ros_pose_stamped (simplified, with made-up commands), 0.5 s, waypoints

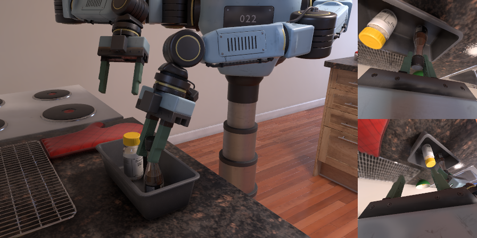R 412 -280 191, 52 2 -85, -3 100 0, 69. L 558 -165 107, 34 -25 -91, 60 80 0, 26. Camera 1079 9 378, -92 -20 -35, -21 98 0
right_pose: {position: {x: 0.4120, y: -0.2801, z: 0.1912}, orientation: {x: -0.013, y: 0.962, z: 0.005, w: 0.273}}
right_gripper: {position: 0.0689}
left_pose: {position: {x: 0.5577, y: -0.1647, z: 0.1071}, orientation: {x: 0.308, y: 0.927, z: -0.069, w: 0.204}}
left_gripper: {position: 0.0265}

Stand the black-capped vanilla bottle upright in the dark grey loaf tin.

right_pose: {position: {x: 0.4125, y: -0.2803, z: 0.1910}, orientation: {x: -0.013, y: 0.962, z: 0.005, w: 0.272}}
left_pose: {position: {x: 0.5577, y: -0.1647, z: 0.1030}, orientation: {x: 0.308, y: 0.927, z: -0.069, w: 0.204}}
left_gripper: {position: 0.0575}
